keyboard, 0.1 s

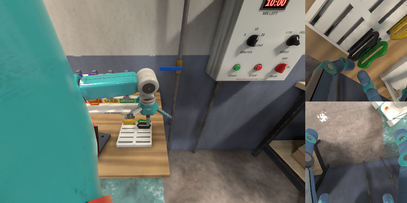R 503 -65 -1, 0 100 0, -57 0 82, 126, tips 0 -73 123, 72 0 123, 0 72 123, -72 0 123. L -19 371 388, 0 98 20, -100 0 -1, 126, tips 0 101 103, 12 0 123, 0 -98 106, -12 0 123. Base. Head 55 35. Camera 455, 0 57 82, 100 0 0

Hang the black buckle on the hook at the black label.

-
